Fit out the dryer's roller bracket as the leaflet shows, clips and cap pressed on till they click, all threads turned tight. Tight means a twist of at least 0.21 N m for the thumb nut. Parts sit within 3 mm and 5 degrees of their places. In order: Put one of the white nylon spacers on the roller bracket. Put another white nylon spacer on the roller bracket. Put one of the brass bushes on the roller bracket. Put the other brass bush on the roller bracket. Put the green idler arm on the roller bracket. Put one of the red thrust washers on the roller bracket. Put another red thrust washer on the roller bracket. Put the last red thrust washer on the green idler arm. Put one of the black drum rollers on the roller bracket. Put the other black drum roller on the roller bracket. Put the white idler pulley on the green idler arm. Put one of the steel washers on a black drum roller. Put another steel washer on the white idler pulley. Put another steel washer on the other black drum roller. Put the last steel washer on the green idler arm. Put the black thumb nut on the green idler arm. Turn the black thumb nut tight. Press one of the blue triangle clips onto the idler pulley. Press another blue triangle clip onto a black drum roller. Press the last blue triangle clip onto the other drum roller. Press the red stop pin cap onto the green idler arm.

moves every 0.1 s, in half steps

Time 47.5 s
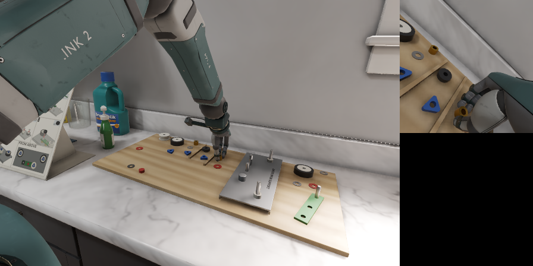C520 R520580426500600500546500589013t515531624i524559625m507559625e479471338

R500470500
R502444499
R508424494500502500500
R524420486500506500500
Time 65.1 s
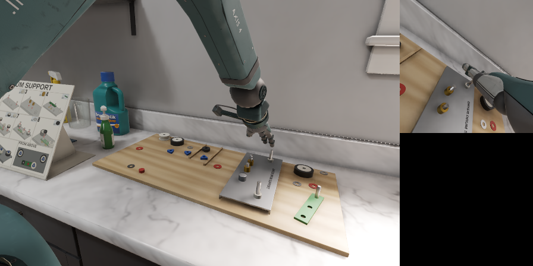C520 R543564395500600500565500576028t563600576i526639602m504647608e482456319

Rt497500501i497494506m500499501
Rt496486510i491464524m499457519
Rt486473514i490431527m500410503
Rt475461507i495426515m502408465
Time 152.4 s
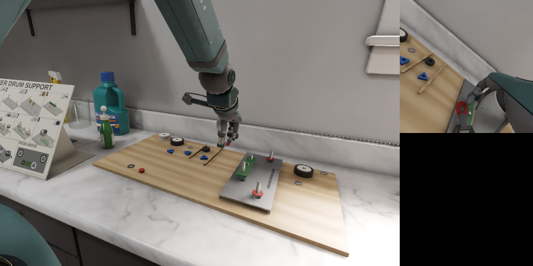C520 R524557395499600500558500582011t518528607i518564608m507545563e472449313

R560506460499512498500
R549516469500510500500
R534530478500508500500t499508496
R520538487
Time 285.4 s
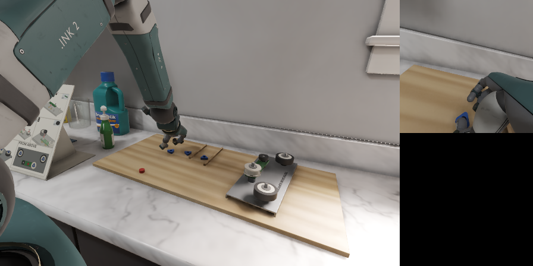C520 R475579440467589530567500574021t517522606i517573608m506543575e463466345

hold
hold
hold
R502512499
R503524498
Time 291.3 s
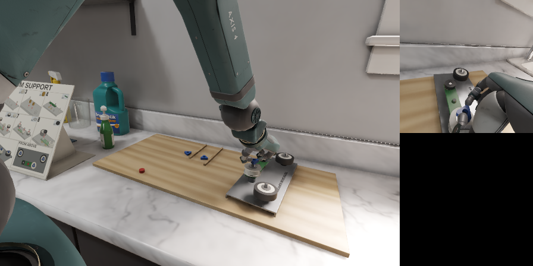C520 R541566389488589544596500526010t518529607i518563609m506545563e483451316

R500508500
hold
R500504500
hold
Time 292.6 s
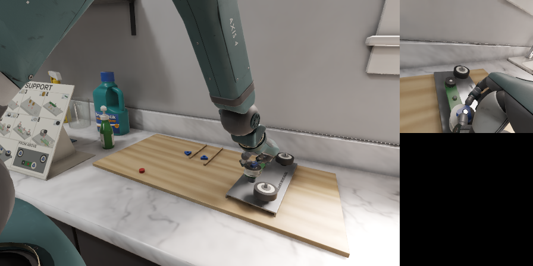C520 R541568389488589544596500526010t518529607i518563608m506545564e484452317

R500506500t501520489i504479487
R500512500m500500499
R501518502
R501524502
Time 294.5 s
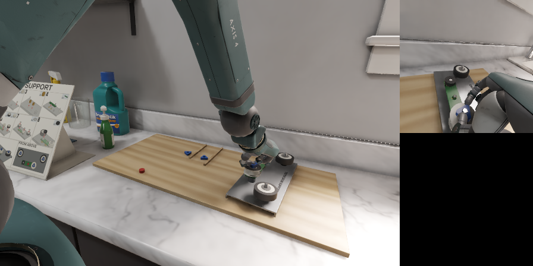C520 R541569388488589544596500526009t519529607i519563608m506545563e484453317

R501498504t499508496i500490495
R501494504t499506497i499492496
Rt499504497i499494497
R501494502t500503497
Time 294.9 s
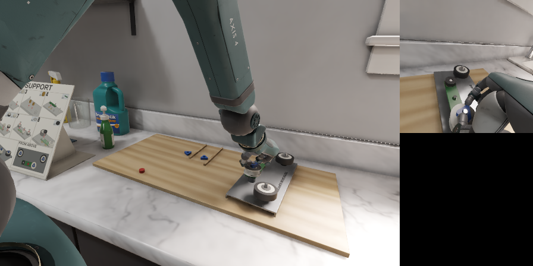C520 R541568388488589543596500526010t518529607i518563609m506546562e484452317

Rt500502498i500495498m500499501
Rm500499502
Rt501501498i501497498
Rt500500499i500499499m500501500
Rt500499500i500501500m500501498
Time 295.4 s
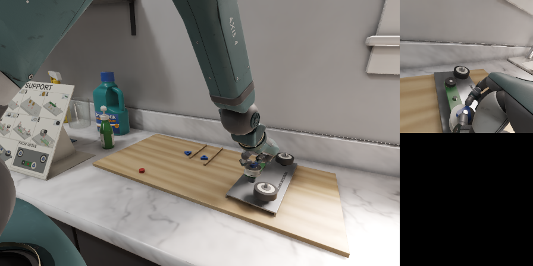C520 R541568389488589544596500526010t518529607i518563608m506545564e484452317

Rt500497500i500504500
Rt499495500i499506500m500500499
Rt499495500i499507500m500499505
Ri499505499
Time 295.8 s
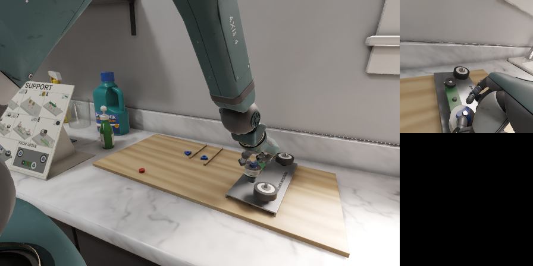C520 R541568389488589544596500526016t517525607i517567608m506545562e484452317

Ri500502499m500500506
Rt500500499m500500506
R500492500m500500505
R500480500m500499504
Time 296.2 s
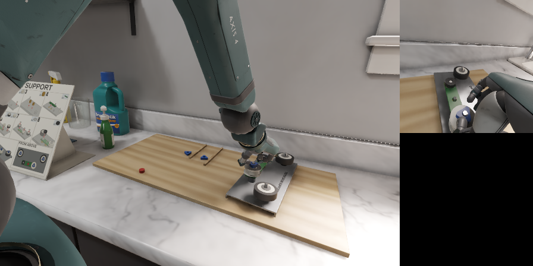C520 R541568389488589544596500526019t517523607i517571608m506544571e483452316

R498466501499498498500m500499503
R495458504497496500500
R492462509495492497500
R488474517493486495500
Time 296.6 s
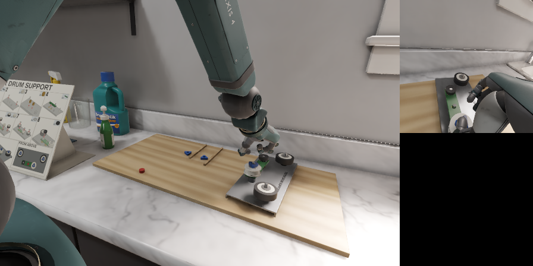C520 R541559389488590541596499530019t517523606i517571608m506543574e480448313

R484488522491482492500
R480496526490478490500
R475498533489474489500
R471498538487470487500
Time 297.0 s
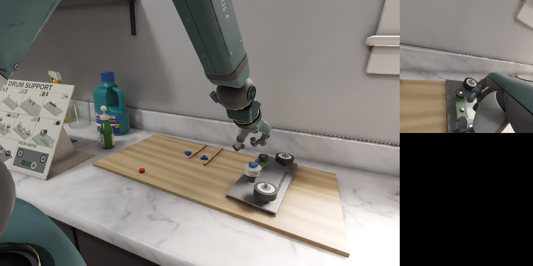C520 R537558395489594532589495545019t517523606i517571608m506543574e478448314

R468500538486468486500
R468500538486468486500
R468500537486468486500
R468500537488468484500
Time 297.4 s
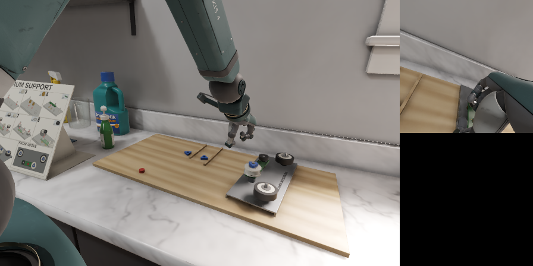C520 R531558401493597521577492563019t517523606i517571608m506543574e476450318

R467500539488468484500
R467498539489470486500
R468500538489470486500
R467500539488468484500
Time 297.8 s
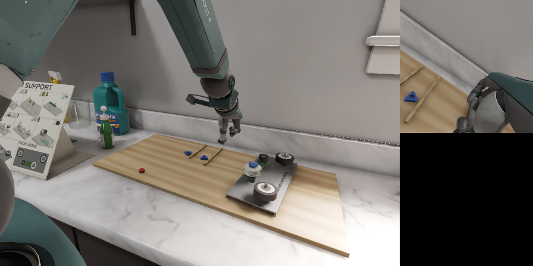C520 R524558410501600510557491582019t517523606i517571608m506543574e475451322

R467500536489468483500
R467500536489468483500
R466500537490468485500
R467500536490470485500
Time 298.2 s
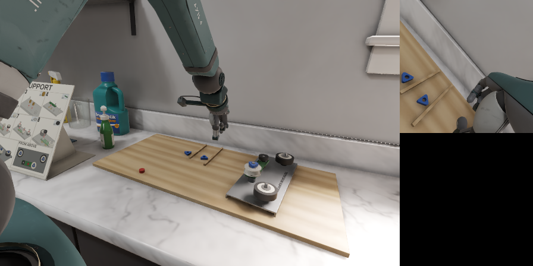C520 R518558417513599503534493594019t517523606i517571608m506543574e473453326

R469500535490470485500
R469504532490472485500
R471514531492474486500
R474526528493476488500
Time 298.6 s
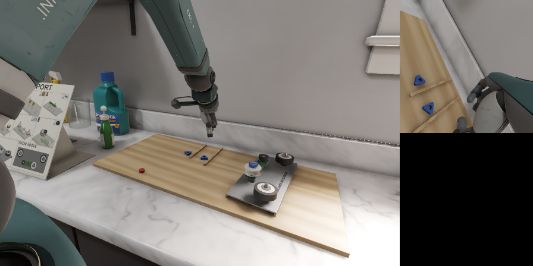C520 R512559424523597500512497599019t517523606i517571608m506543574e471455330

R477550523494480489500
R482566516497484492500
R489568509499490496500
R494562505500496497500
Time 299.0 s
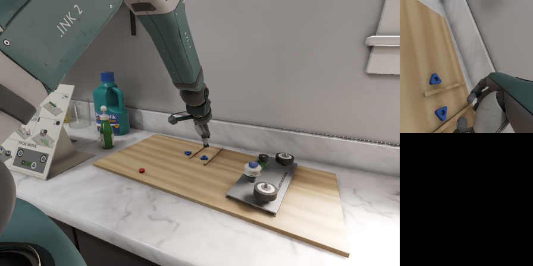C520 R509572428530596500500500600019t517523606i517571608m506543574e472462338

R498546501
R500528500
R500512500
hold
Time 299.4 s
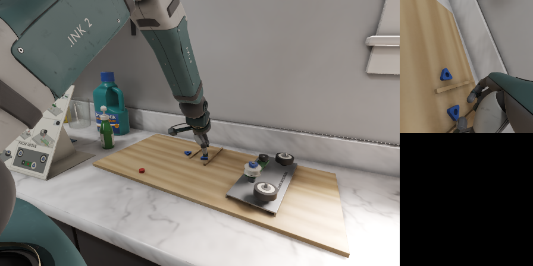C520 R508579428530595500500500600019t517523606i517571608m506543574e473465341

R500500500
hold
R500502500
R500512500
R500522500
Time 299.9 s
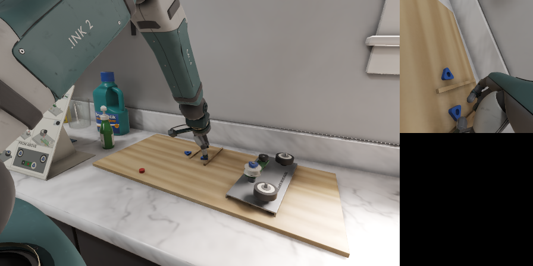C520 R508580428530595500500500600019t517523606i517571608m506543574e474466341

R500524500
R500520500
hold
hold
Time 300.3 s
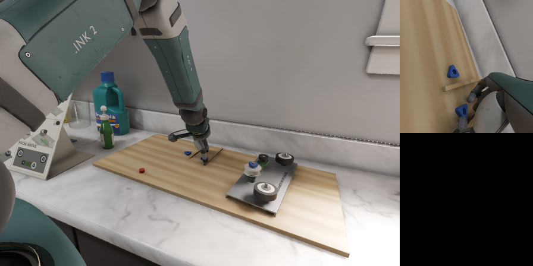C520 R508584428530595500500500600019t517523606i517571608m506543574e474468343

Rt501505500i501495500
hold
Ri501495500
R500502500i500495500
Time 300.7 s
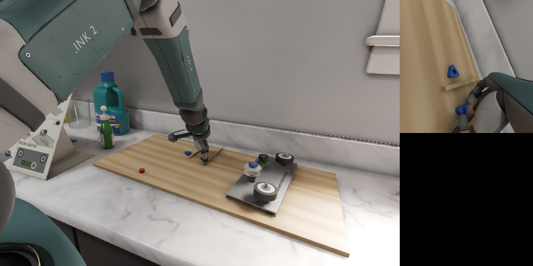C520 R508584428530595500500500600012t517527606i518565608m506543574e474468343

Rt500502500i500495500
Rt500502500i500495500
Rt500499500i500499500
Rt500502499i500498498m500500498
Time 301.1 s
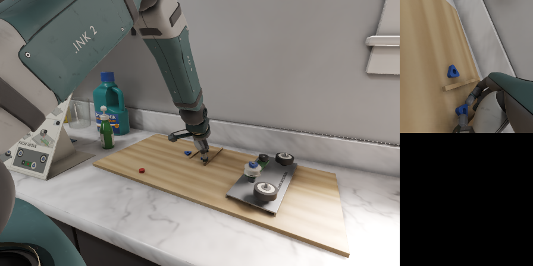C520 R508584428530595500500500600010t517527607i518562608m506543574e474468343

Rt501503499i501497498m500500497
Rm500500497
Rt501504499i501495499m500500497
Rm500500497
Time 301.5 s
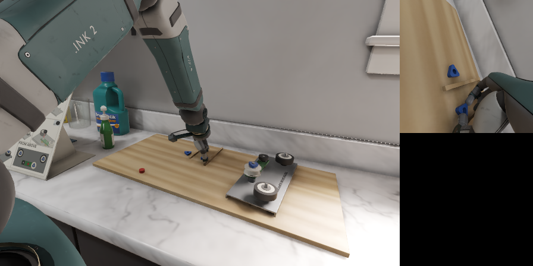C520 R508584428530595500500500600009t517529607i518563608m506543570e474468343

R500502500t500503498m500500497
R500500500m500500497
R500492500
R500478500m500500497
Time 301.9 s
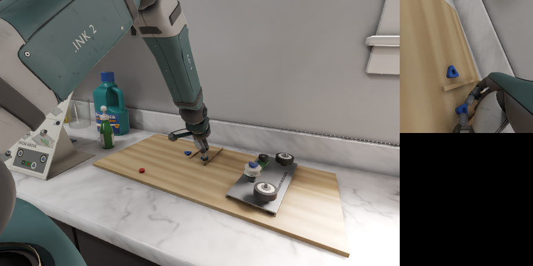C520 R508582428530595500500500600009t517529607i518563609m506543567e474468343

R503456500
R509436498500502500500m500500497
R523422494500504500500
R541418491500508500500
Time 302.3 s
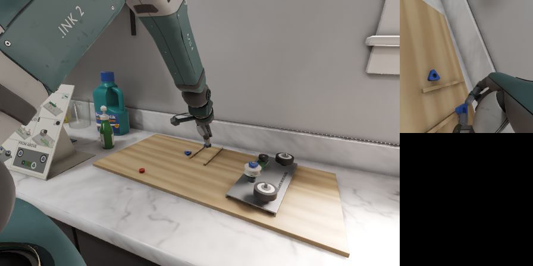C520 R511570428530595500501500600009t517529607i518563609m506544564e473461337

R563432486500512500500m500501499
R583452483500514500500
R595474482500516500500
R602490478500518500500
